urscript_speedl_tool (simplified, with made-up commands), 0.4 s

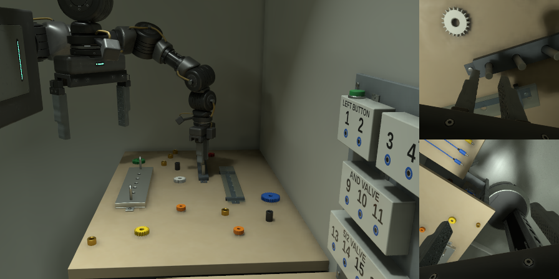R -198 160 670, 0 100 0, -64 0 -77, 110. L -24 439 1340, 0 100 0, 46 0 89, 27. Base. Camera 517, 0 27 96, 100 0 0

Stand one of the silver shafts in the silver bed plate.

right: speedl(in_tool([0.000, 0.000, 0.000, 0.00, 0.00, 0.00]), a=5)
right: rq_move(0)
left: speedl(in_tool([-0.003, 0.001, 0.020, 0.00, 0.00, 0.00]), a=5)
left: rq_move(192)
set_base([0.000, 0.000, 0.000])
